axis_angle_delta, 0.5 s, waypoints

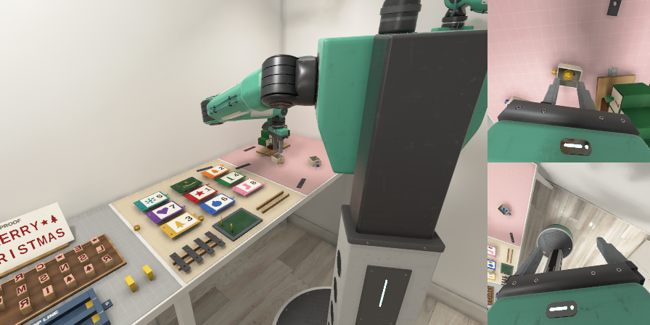R 492 -304 1244, 0 0 -100, 0 -100 0, 110. L 611 304 841, 0 1 -100, 75 66 1, 36. Base. Camera -631 201 1366, 88 20 -43, 20 -98 -6

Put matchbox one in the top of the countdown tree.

right position: 0.0 0.0 0.0; rotation: -0.30 -0.95 -0.07 0.1
left position: -1.2 -0.7 -0.4; rotation: 0.35 0.18 -0.92 31.7; gripper: 6.6
base: 0.0 0.0 0.0
